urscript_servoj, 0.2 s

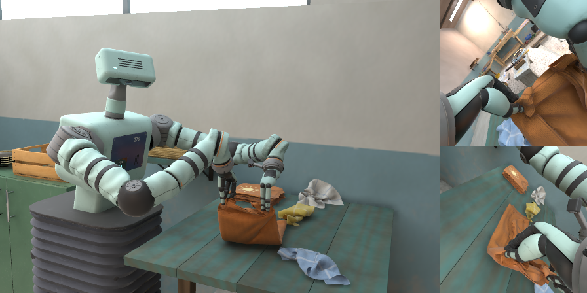R joints 74 32 -42 101 109 -106 29, 473 3 952, -3 -16 -99, 20 97 -16, 0, tips 12 34 105, 18 41 105, 4 44 105. L joints 77 33 -43 71 113 -78 -13, 602 5 953, 4 -16 -99, -21 96 -17, 1, tips 13 -30 105, 18 -43 106, 4 -44 105. Torso joints 201. Base. Camera 945 -1119 1324, -40 90 -16, 91 41 3
servoj([1.2929, 0.5542, -0.7409, 1.7571, 1.8958, -1.8490, 0.5004]) # right
rq_move(255) # right
set_thumb([0.012, 0.034, 0.105]) # right
set_index([0.018, 0.041, 0.105]) # right
set_middle([0.004, 0.044, 0.105]) # right
servoj([1.3482, 0.5681, -0.7459, 1.2446, 1.9737, -1.3674, -0.2198]) # left
rq_move(253) # left
set_thumb([0.013, -0.030, 0.105]) # left
set_index([0.018, -0.043, 0.106]) # left
set_middle([0.004, -0.044, 0.105]) # left
set_torso([0.201])
set_base([0.000, 0.000, 0.0000])

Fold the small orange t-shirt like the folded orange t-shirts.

servoj([1.3236, 0.5271, -0.7535, 1.7272, 1.9099, -1.8567, 0.4873]) # right
set_thumb([0.018, 0.072, 0.079]) # right
set_index([0.015, 0.016, 0.090]) # right
set_middle([0.004, 0.030, 0.097]) # right
servoj([1.3436, 0.5798, -0.7229, 1.2319, 2.0253, -1.4011, -0.2688]) # left
set_thumb([0.019, -0.072, 0.080]) # left
set_index([0.014, -0.015, 0.089]) # left
set_middle([0.004, -0.030, 0.097]) # left
set_base([0.000, 0.000, 0.0001])
